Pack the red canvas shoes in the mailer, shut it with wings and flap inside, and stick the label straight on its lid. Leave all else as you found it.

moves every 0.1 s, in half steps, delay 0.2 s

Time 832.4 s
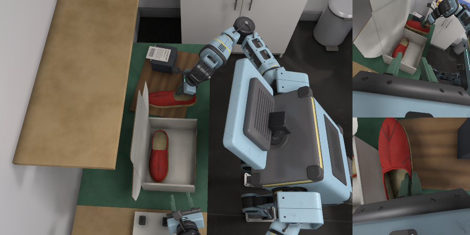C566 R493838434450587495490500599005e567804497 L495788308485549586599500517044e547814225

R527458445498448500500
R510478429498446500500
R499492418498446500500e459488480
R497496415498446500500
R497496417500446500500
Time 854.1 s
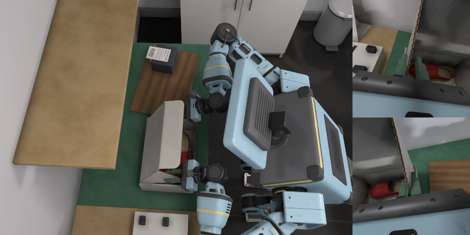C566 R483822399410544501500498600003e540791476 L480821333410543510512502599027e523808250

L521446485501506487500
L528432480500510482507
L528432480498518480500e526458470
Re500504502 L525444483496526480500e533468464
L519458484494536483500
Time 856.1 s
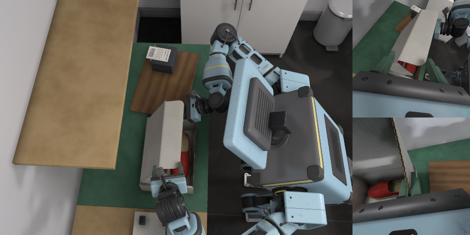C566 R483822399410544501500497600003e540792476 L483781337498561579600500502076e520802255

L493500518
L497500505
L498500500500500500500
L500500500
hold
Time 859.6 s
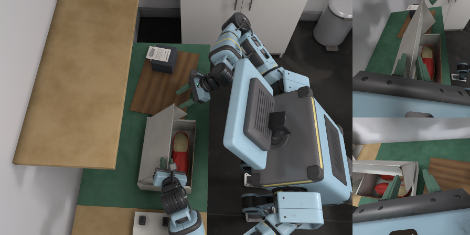C566 R493801405427564477469498595055e558789489 L484805344483554583591541492023e528821244

R492500549519478482500 L531538500497510525500
R472514571527502484500 L531538500495510524505
R455526589536520486500 L528538498493508518500
R446532603540532488500 L524538499495508515505
R443530608543536489500 L522538499495508513500
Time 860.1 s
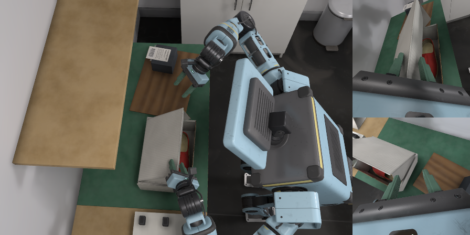C566 R490800419443579477451489586055e559790490 L492814344477551583578561485038e534827237

R443530610545538489500 L520538500494506511503
R444532606545538489500 L520536500496506511500
R446534603545538489497 L518534500498504511500
R446542593545538489497 L516530501498504511500
R447552580545538489500 L512528500498502509503e518504486
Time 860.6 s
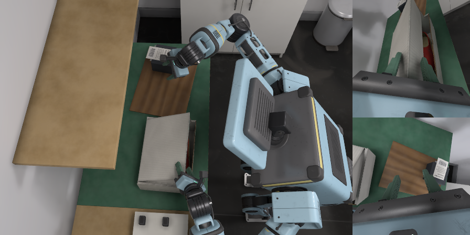C566 R475809447454584528477458588055e551789484 L498824343475550583569569479047e540831233

R447560568547538488500 L510526500499502506500
R445564560545538491495 L508522498499500504500
R444568557545538491500 L506516499500500502500
R448566554545536489500 L504510499500500502500
R458552544537528490500
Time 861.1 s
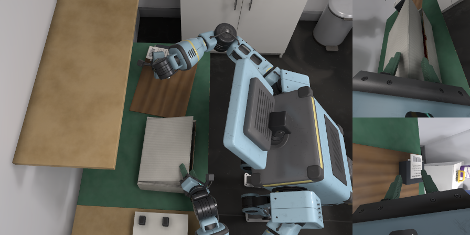C566 R460824468481567571499427569047e534793468 L501830343472549583564574478051e544833230

R464542534529522494500
R469536529526520497497
R472532524524516497500 L500502500
R477524519520512496500
R486514509512508498500
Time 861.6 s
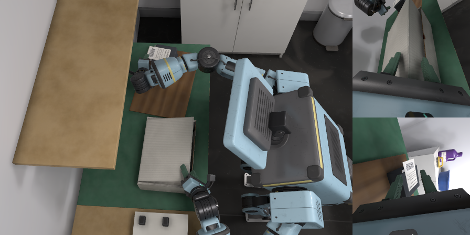C566 R450837479507544589506410544044e520805446 L501831343472548583563574478051e544833230

R492506502506502501500
hold
hold
hold
hold
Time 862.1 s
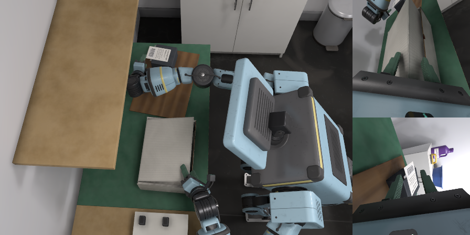C566 R448840481512537592507407537044e518810438 L502831343472548583563574478051e544833230

R501504504502500500500 L500500500499500494503
R500512510506500499500 L502498500499500486510
R502524520512502498500 L504498499498500472500
R504530528518502496497 L504498499498500462508
R505528534518502496500 L506496501498500453500
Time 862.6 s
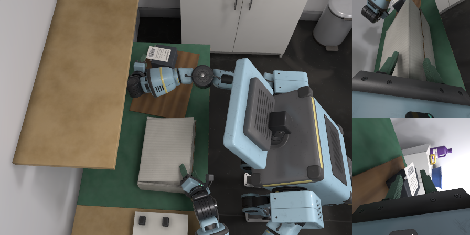C566 R448842483512533594506405532044e518814437 L502831343478552582572566477061e542832231

R506522538516500497500 L508496500498500451506
R506510538514500497497 L510502500498500453500
R505502536510500498495 L510508500497500458500
R503500524506500499500 L508522498497500464500
R501500516504500499494 L506532499499500474500
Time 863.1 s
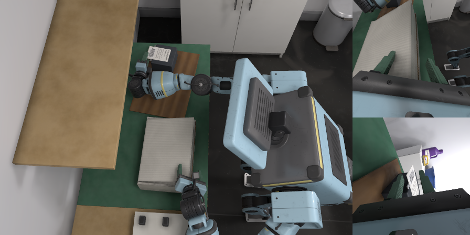C566 R450847493514519597503402519036e518823434 L504831343502559581592529476075e537832236

R499502506 L506534499499500484500
R500500502500500500494 L504532501498500492500
L502530502e507506494
R500500500500500500494 L502526500
L500518500
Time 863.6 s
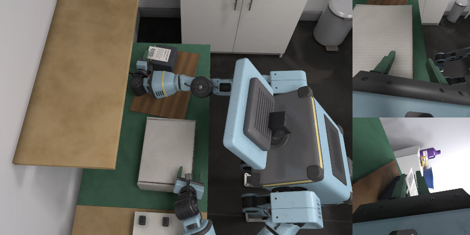C566 R450847495514518597503402517024e518824434 L505839343511559580596516475075e538835236

R500500500500500500494 L500512500
L500508500
R500500500500500500496
hold
R500500500500500500497
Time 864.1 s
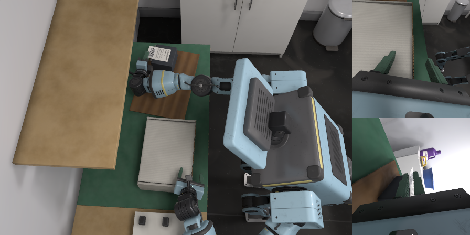C566 R450847495514517597503402517006e518824434 L506842343510559580595517475075e538836236

hold
hold
L498488500
R498500500 L494472499499498496494
R496494501500496502500 L484464501
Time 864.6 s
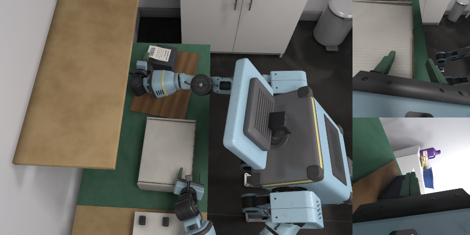C566 R450847495514517597503402517000e518823435 L505841343511559580596516475075e538835236

R498488498499494506500 L474466501500498498494
R502482502498494509500 L469468500500496498494
R502476500496490511500 L463472500501494496494
R502464500497484515500 L453480500501494496494
R502454500496480519500 L443484502499492496494
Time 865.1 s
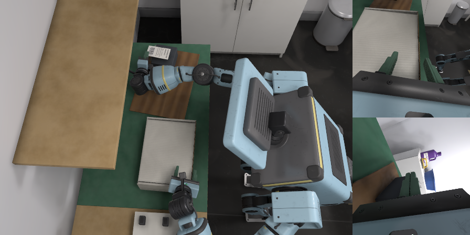C566 R450843495507519598508402519000e521814448 L498832343510559580597513478060e533832240

R500452500494478522500 L441488502499492494494
R500438498494472528500 L429486501501492494494
R501426496492466532500 L418484499500490492494
R503434495493472526500 L433486500501490494494
R502458498495480517500 L455492501500494498494
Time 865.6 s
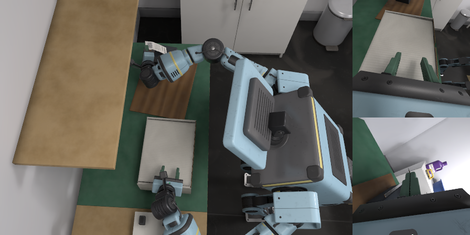C566 R450827494478523595525407528000e533798469 L480828343508558581599507486045e526829248

R498482498498490509500 L477498499500496498494
R498494498 L492498500500498500494
L500500500500500500494
L502500500500500500494
L500500500500500500494
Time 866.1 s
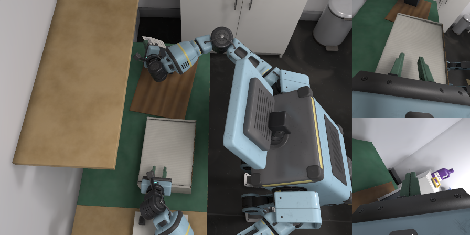C566 R450821494467523592530411533000e538795474 L474827344506558581599505488030e523828251

L500500500500500500494
L500500500500500500494
L500500500500500500494
L500500500500500500494
L500500500500500500495
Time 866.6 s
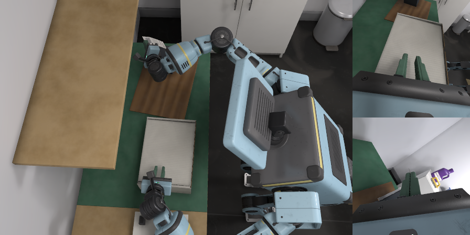C566 R451821494467523592530410533000e538795474 L474827344506558581599505489015e523828251

L500500500500500500496
L500500500500500500497
L500500500500500500497
hold
R502498491498494498500
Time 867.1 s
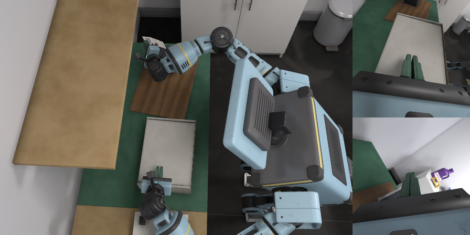C566 R451821494467523592530410533000e538795474 L474827344506558581599505489000e523828251

R503496477497486495500
R508490451492474489500e526474519
R510486420488458484500
R514482401485448479500 L500500500
R516482392483442477500
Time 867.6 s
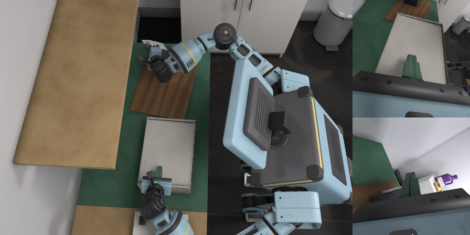C566 R452819483452531582515411542000e544790478 L474827344507558581599505488000e523828251

R518482388483440477500
R519482388483440475500e527506523
R521480383483440475500e518516519 Le501494496
R523480385483440475500
R525482384481438479500
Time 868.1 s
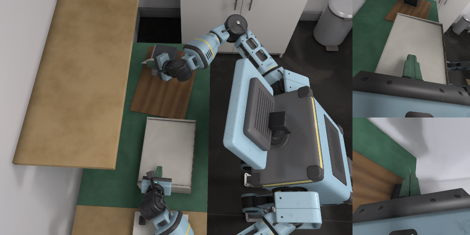C566 R458814452427554541469420551000e552789485 L474827344507558581599505489000e523827251

R523486387480440484500
R523496393476440491500
R520502400471442500500
R521506406467442507500e519530521
R523508405465440509500
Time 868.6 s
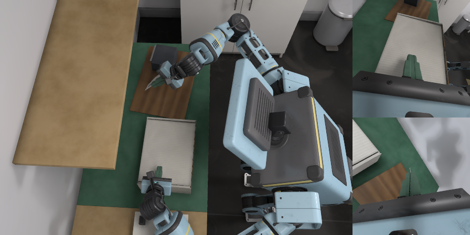C566 R465812423426565486435434537000e555792488 L474827344506558581599505488000e523827251

R524508407465442509500
R524506407465444509500
R524504411465444509500
R526504411465442509500
R527504413465442509500
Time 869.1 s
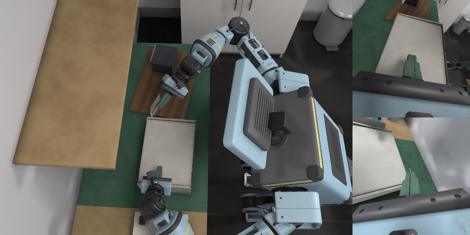C566 R472813397445546431425437519000e555802490 L474827344506558581599505489000e523827251

R529504414465444509500
R532506418465444509500
R533506422465444509500
R529514435469454508500 L499502504
R523528454478468503500 L496504509
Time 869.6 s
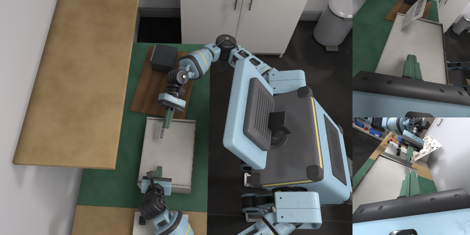C566 R480814374488515402425434499000e542826479 L474827344506558581599505489000e523827251

R519538476486482493500 L494506520
R514544489493492485500e505528493 L492510530
R514544497497498478500 L489514537
R512538500499500474500 L487514537500500498500
R512526500497500476500 L488512531
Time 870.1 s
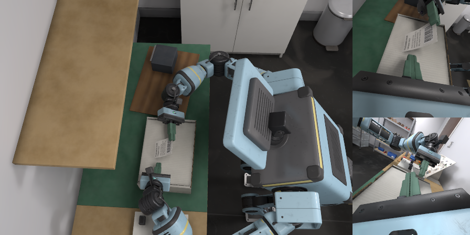C566 R485824368504502400420440495000e540838473 L472829350507558581599505488000e521828256

R508516498499500484500 L492508520
R504508499500500492500 L496504511
hold
hold
L500500502
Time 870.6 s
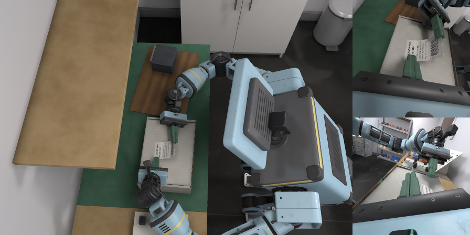C566 R487828367505501400413451496000e542840474 L470831355507558581599504488000e519828260

L502502508
L501504516
L500508531
L501512543
L502514547
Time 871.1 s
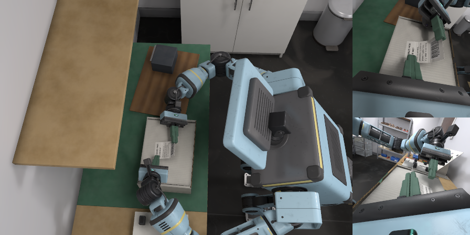C566 R487828367505501400413451496000e542840474 L470832359507558581599504488000e518828262

L502516547
L501518533
L499520516
L500518508
L500516502
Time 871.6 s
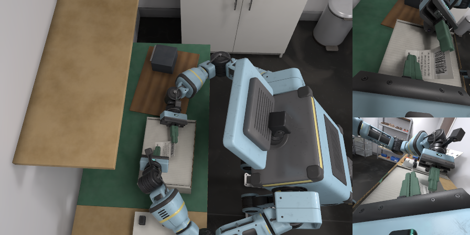C566 R487828367505501400413451496000e542840474 L471836369507558581599504488000e516830269

L500512500
L500510498
hold
hold
hold
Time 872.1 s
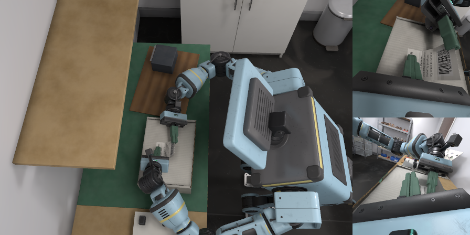C566 R487828367505501400413451496000e541840474 L471839369507558581599504488000e516832268

R500500500500500500506 L500506500
R500500500500500500509 L500508500
hold
R500500502500500498506
R504500507
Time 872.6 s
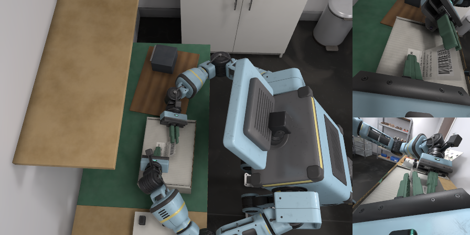C566 R487828367505501400413451496008e542840474 L471839369507557582599504488000e516832268

R509500512500500500500
R515498523
R520494535500500500514
R522486555 L504508501
R521476573500500500522 L510508500
